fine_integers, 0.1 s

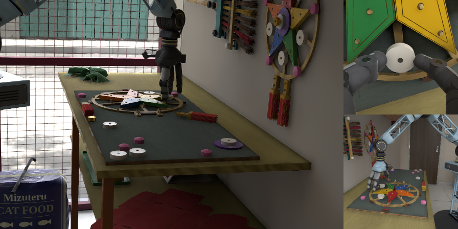R 807 -35 59, 0 0 -100, 82 57 0, 37, tips 0 -32 176, 30 94 177, 0 28 177, -30 95 176. Base. Camera -670 -1577 517, 68 69 -25, 72 -69 5
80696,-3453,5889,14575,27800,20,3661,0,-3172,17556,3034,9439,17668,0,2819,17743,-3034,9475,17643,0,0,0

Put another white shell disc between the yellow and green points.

80704,-3452,4944,14576,27801,21,2211,0,-2003,17198,3034,9429,17675,0,1046,17200,-3034,9566,17620,24,0,-3
